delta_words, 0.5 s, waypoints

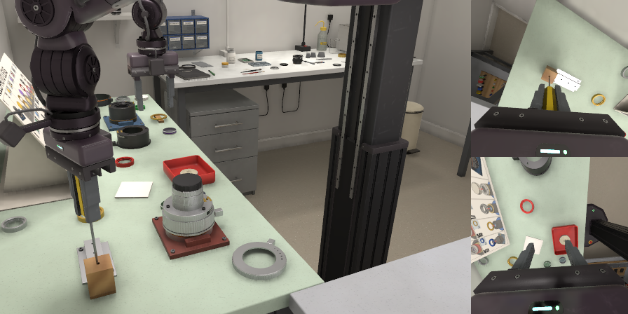R -191 289 980, -1 100 0, 92 0 40, 62. L -216 321 535, 0 100 0, -73 0 69, 20. Base. Camera 471, 0 40 92, 100 -1 0

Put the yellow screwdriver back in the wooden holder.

R right 0 tipaway 0 L down 7 close 20 B500500500
